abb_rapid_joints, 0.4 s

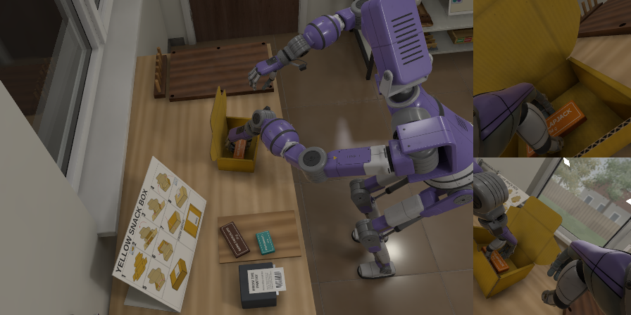R joints 119 86 -95 118 57 -28 34, 548 -309 164, 36 11 -93, 89 27 37, 27, tips 15 26 124, 21 68 126, 4 68 125, -13 68 121. L joints 104 -2 -86 60 40 -64 61, 635 -120 22, 0 0 -100, -98 18 0, 37, tips 15 -20 124, 21 -73 125, 5 -72 125, -13 -72 122. Torso joints 346. Base. Camera 537 999 1429, 6 -60 -80, -100 -1 -7
T_ROB_R: MoveAbsJ [118.8,85.5,-95.0,117.7,56.8,-27.8,34.1], vmax, fine, tool0;
T_ROB_R: g_MoveTo 26.7;
T_ROB_R: Set_thumb [14.9,26.3,124.3];
T_ROB_R: Set_index [20.9,67.8,125.6];
T_ROB_R: Set_middle [4.4,68.0,125.0];
T_ROB_R: Set_ring [-12.9,68.1,121.1];
T_ROB_L: MoveAbsJ [103.6,-2.1,-85.8,59.6,39.6,-63.7,60.8], vmax, fine, tool0;
T_ROB_L: g_MoveTo 37.2;
T_ROB_L: Set_thumb [14.6,-20.1,124.3];
T_ROB_L: Set_index [21.2,-72.5,125.2];
T_ROB_L: Set_middle [4.5,-72.1,124.7];
T_ROB_L: Set_ring [-12.7,-71.7,121.6];
Set_torso [346.1];
Set_base [0.0,0.0,0.0];

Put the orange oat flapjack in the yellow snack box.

T_ROB_R: g_MoveTo 26.4;
T_ROB_R: Set_thumb [15.0,26.0,124.3];
T_ROB_R: Set_index [21.1,67.4,125.0];
T_ROB_R: Set_middle [4.4,67.5,125.1];
T_ROB_R: Set_ring [-12.9,68.0,121.1];
T_ROB_L: MoveAbsJ [103.2,-2.2,-85.9,59.4,39.3,-63.4,60.9], vmax, fine, tool0;
T_ROB_L: g_MoveTo 23.1;
T_ROB_L: Set_thumb [14.6,-24.6,123.8];
T_ROB_L: Set_index [21.2,-70.0,125.2];
T_ROB_L: Set_middle [4.6,-70.1,124.7];
T_ROB_L: Set_ring [-12.6,-70.2,121.3];
Set_base [0.0,-0.1,0.0];
